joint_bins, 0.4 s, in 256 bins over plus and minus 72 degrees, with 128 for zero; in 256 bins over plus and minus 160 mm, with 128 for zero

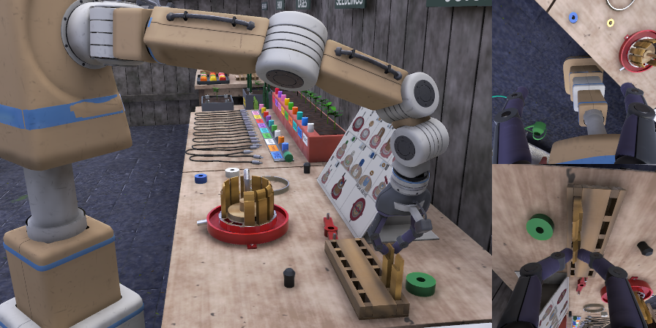R joints 83 75 -117 48 -53 37 -62, 316 -652 107, 22 22 -95, -71 70 0, 4, tips 0 -9 147, 0 11 147. L joints 142 -1 -125 81 -64 57 -102, 396 104 422, 0 0 -100, 0 -100 0, 126, tips 0 75 146, 0 -74 147. Torso joints 587. Base. Camera -453 -960 533, 72 62 -31, 65 -76 -2

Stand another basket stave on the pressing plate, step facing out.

133 130 128 130 124 126 126 0 128 142 120 128 108 116 128 128 128 128 128 128 128 255 128 128 128 128 128 128 128 128 128 128
